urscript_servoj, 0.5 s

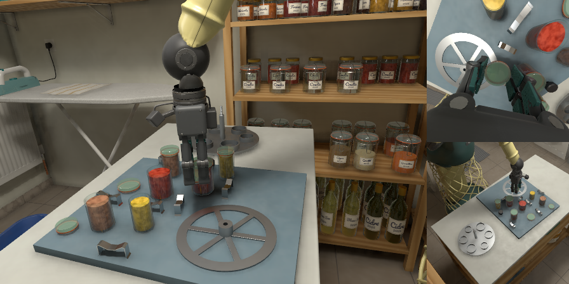R joints 138 -10 8 109 4 -29 2, 698 -87 121, 0 0 -100, 12 -99 0, 49. Torso joints 628. Base. Camera 614 481 410, 7 -93 -37, -100 -6 -6
servoj([2.4155, -0.1673, 0.1366, 1.8946, 0.0715, -0.5083, 0.0264])
rq_move(144)
set_torso([0.628])
set_base([0.000, 0.000, 0.0000])

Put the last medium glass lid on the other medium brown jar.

servoj([2.2858, -0.1928, 0.1129, 1.5449, 0.0611, -0.7187, 0.0454])
rq_move(165)
